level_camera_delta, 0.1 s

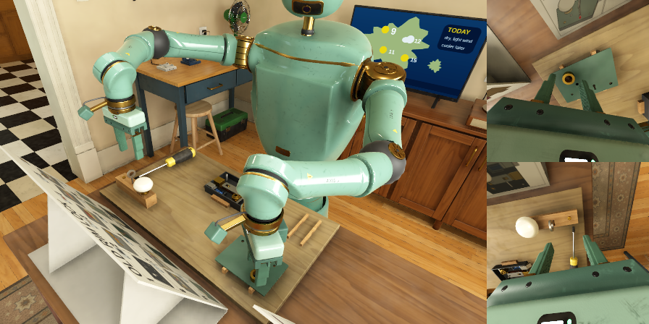R -286 425 671, 0 100 0, -81 0 58, 57. L 45 482 355, 0 100 0, -23 0 97, 46. Base. Camera 551, 2 56 83, 100 -4 0

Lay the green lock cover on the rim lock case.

R492499501500506500500 L500500500 B500500500
